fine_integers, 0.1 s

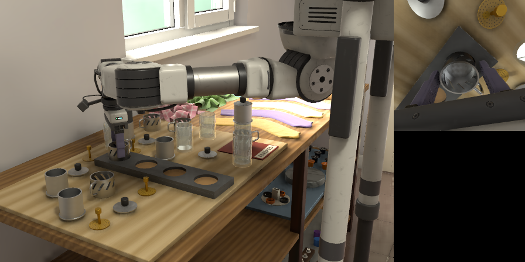R 763 40 63, 0 0 -100, 78 -62 0, 70. Base. Camera -80 953 540, 50 -80 -33, -85 -53 -2
76291,3980,6265,28257,13626,-19,7004,0,0,0

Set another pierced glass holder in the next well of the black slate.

76291,3980,6720,28258,13625,-21,7004,-8,5,0
